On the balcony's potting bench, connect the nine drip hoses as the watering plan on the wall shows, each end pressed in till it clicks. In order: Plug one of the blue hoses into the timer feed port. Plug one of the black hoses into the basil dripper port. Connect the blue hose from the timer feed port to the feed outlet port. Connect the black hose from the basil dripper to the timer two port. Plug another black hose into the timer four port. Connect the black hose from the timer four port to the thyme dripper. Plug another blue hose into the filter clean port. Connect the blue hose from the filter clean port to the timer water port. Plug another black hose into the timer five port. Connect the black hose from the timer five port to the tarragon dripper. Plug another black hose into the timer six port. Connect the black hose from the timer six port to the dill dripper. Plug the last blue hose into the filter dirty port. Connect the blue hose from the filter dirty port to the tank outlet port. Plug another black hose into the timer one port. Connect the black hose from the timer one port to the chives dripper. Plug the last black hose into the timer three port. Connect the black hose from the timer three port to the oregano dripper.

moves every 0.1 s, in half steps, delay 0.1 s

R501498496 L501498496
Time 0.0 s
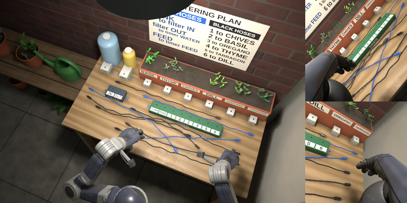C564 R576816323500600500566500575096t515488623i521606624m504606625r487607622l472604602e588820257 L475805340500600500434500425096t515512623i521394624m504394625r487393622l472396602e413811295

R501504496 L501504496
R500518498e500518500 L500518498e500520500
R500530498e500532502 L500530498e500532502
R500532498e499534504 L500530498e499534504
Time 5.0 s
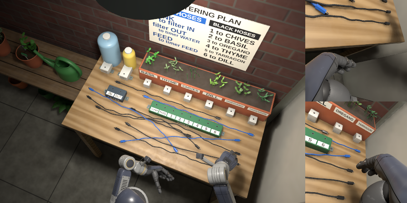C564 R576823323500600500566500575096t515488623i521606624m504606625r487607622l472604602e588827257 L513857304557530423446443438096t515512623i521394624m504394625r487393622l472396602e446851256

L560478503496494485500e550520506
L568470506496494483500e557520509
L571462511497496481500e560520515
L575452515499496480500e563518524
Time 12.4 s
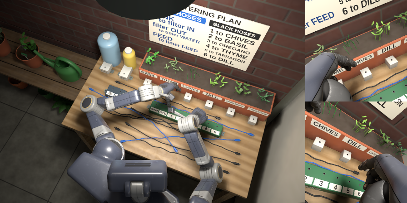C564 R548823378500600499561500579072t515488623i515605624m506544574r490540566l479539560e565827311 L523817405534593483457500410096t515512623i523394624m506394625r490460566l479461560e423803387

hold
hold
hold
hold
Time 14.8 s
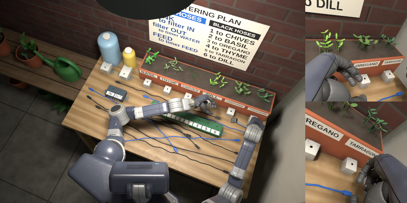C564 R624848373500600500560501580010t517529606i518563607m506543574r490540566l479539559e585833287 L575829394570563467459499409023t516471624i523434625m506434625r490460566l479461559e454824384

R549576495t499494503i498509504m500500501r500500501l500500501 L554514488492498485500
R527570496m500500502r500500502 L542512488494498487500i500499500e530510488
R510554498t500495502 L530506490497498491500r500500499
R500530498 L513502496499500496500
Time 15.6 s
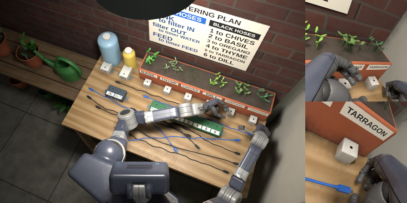C564 R637868373500600500560500580011t517529606i517565608m506543574r490540566l478539559e584835285 L590832391578552464459498409028t515474625i524432626m506432625r490460566l479461560e463828381

hold
L498498500
R496496497
L496498499
hold
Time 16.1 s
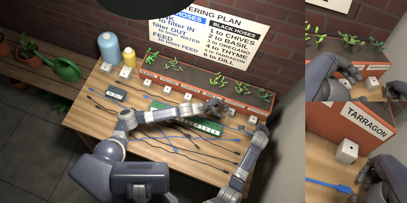C564 R636868372500600500560500580011t517529606i517565608m506543574r490540566l478539559e584835285 L590832391578552464459498409028t515474625i524432626m506432625r490460566l479461560e463828381

hold
hold
R500512502500498500500
R499526504
R497528504
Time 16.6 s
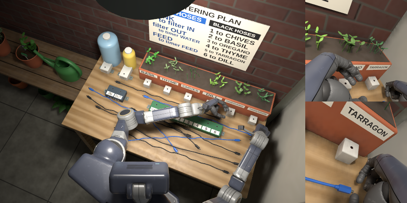C564 R636869373500600500560500580011t517529606i517565608m506543574r490540566l478539559e583835285 L590832391578552464459498409028t515474625i524432626m506432625r490460566l479461560e463828381

R498526502
R498524500
R496520497
R498510498
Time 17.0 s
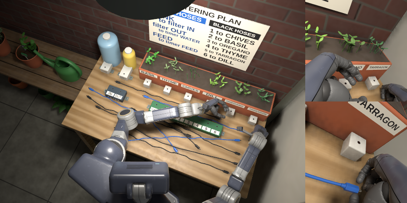C564 R636875373500600500559500580011t517529606i517565608m506543574r490540566l478539559e582836285 L590832391578552464459498409028t515474625i524432626m506432625r490460566l479461560e463828381

hold
hold
Rt500504501i500497501
Ri500496501
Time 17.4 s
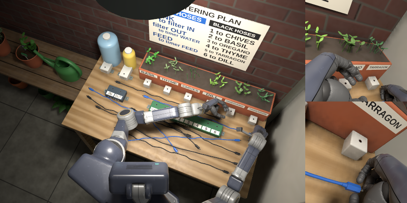C564 R637876373500600501559499580010t517529606i518564607m506543574r490540566l478539559e582836285 L590832391578552464459498409028t515474625i524432626m506432625r490460566l479461560e463828381

hold
R496506497t500503500i500496501
Ri500495501
Rt500502500
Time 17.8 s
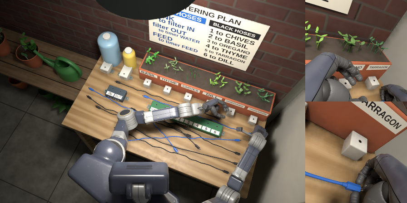C564 R637876374500600501559499580003t517533606i518560608m506543574r490540566l478539559e582836285 L590832391578552464459498409028t515474625i524432626m506432625r490460566l479461560e463828381

Rt500499500i500498500
Rt500500499i500499499r500500499
Rt501502498i501497498m500500497r500500497l501500497
hold
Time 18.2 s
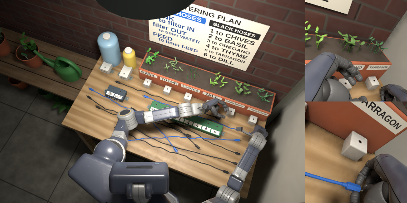C564 R637876374500600501559499580003t517533606i518559607m506543574r490540566l478539559e582836285 L590832391578552464459498409028t515474625i524432626m506432625r490460566l479461560e463828381

Rt501503499m500500497r500500497
Ri500497500m500500497r500500497l501501498
Rm500500497l501501498
R496500497500498502500t500503499i500496500m500500497r500500497l500500498
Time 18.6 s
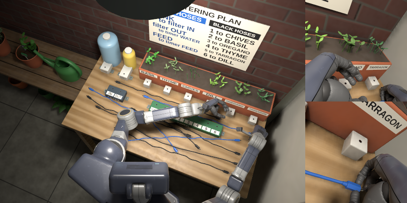C564 R637876374500600501559499580002t518534606i519558607m507543570r490540562l479540556e582836285 L590832391578552464459498409028t515474625i524432626m506432625r490460566l479461560e463828381

R492482499501498504500t500505498i501495499m500500497r500500497l500500498 L505500497
R486460500505498509500i501494498m500500497l500500498 L511502496
R477436507511498518500t500507497i501493497m500500497r500501498l500501498 L511504494
R466428513518496527500m500500497r500501498 L511504494500498498500
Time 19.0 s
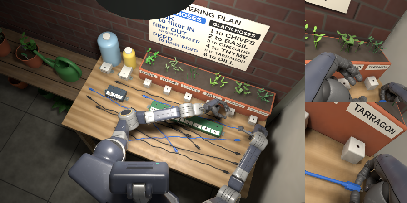C564 R634870374495600503558500581001t518534606i519557607m507543566r490540559l479540553e583836285 L591833391578552464459498409028t515474625i524432626m506432625r490460566l479461560e464828380

R459430516520494529500m500501498l500501499 L511504494
R459438514519494531500t501507497r500501499l500501499 L511504494
R461456514518494529500 L511504494
R465474515518494527500 L511504496
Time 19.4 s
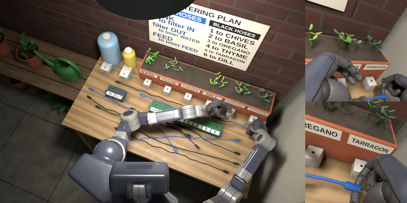C564 R625856378472595517555501584001t518534606i518557608m507544563r490541557l478541552e584834287 L594834389578551464459499409028t515474625i524432626m506432625r490460566l479461560e467829379

R466484513518494527500m500501499r499501499 L511504496
R466488511516494527500 L513502494
R466488511516496527500 L511504494
R466488513516496527500 L511504494
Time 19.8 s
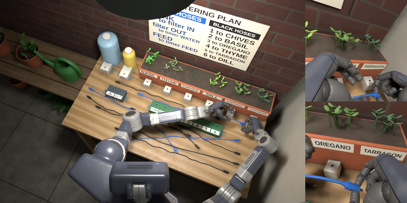C564 R617852382453584527551501586002t518534606i518557608m507545563r490542556l478542551e582835288 L597835389578551464459499409028t515474625i524432626m506432625r490460566l479461560e470829379

R464490513516496525500 L511504494
R466490513516496525500e494506501 L511504496
R470490512515496522500 L511504496
R476492509513496518500 L509502493
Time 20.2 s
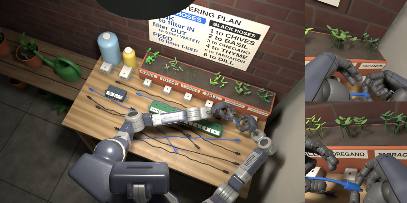C564 R609850385437569534548500588002t518534606i518557608m507545562r490542556l478542551e580836288 L600836388578551464459499409028t515474625i524432626m506432625r490460566l479461560e472829378

R485494504508498511500 L505500497
hold
R496498499 L498498498
hold
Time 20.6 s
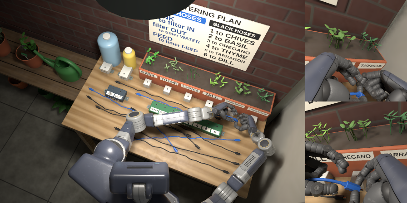C564 R607849386432563537547500588002t518534606i518557608m507545562r490542556l478542551e579837288 L602837388578551464459499409028t515474625i524432626m506432625r490460566l479461560e474829378

hold
hold
hold
L501506496504498503500t500497500i500502500m500501500
